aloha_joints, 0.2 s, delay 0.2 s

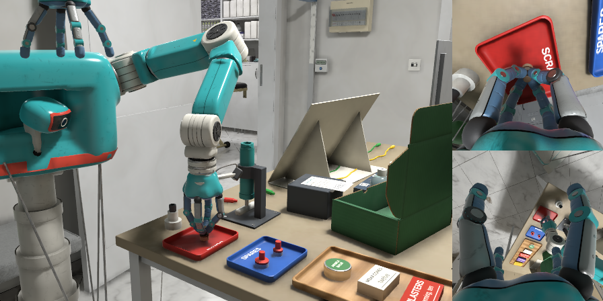R joints 134 25 -90 61 134 -98 -25, 418 27 410, 0 0 -100, 0 100 0, 126, tips 0 -73 123, 72 0 123, 0 72 123, -72 0 123. L joints 100 54 -118 96 -75 53 96, 482 261 37, 0 1 -100, 73 68 1, 7, tips 0 10 123, 11 0 123, 0 -10 123, -9 0 123. Torso joints 413. Camera 1216 -155 410, -82 53 -23, 54 84 0
[1.738, 0.938, -2.057, 1.680, -1.313, 0.916, 1.667, 0.05, 0.000, 0.010, 0.123, 0.011, 0.000, 0.123, 0.000, -0.010, 0.123, -0.009, 0.000, 0.123, 2.331, 0.428, -1.563, 1.070, 2.332, -1.710, -0.445, 1.00, 0.000, -0.073, 0.123, 0.072, 0.000, 0.123, 0.000, 0.072, 0.123, -0.072, 0.000, 0.123, 0.413]

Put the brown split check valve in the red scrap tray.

[1.724, 0.930, -2.058, 1.670, -1.318, 0.908, 1.666, 0.00, 0.000, -0.001, 0.117, -0.005, 0.000, 0.114, 0.000, 0.007, 0.113, 0.008, 0.000, 0.113, 2.330, 0.425, -1.563, 1.065, 2.331, -1.711, -0.447, 1.00, 0.000, -0.073, 0.123, 0.072, 0.000, 0.123, 0.000, 0.072, 0.123, -0.072, 0.000, 0.123, 0.413]
